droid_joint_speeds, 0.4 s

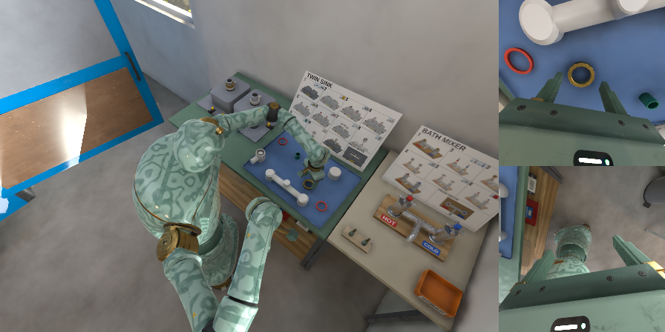R joints 137 50 -88 126 -98 123 -143, 366 -189 292, 0 0 -100, 0 -100 0, 110. L joints 100 36 -95 86 119 -100 -72, 579 197 53, 0 0 -100, -44 90 0, 69. Torso joints 218. Base. Camera 367 -426 1067, -8 56 -83, 100 10 -3

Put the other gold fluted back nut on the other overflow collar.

[0.00, 0.00, 0.00, 0.00, 0.00, 0.00, 0.00, 0.00, -0.13, -0.03, 0.01, -0.07, -0.15, 0.11, -0.07, 0.37, 0.000, 0.000, 0.000, 0.000]
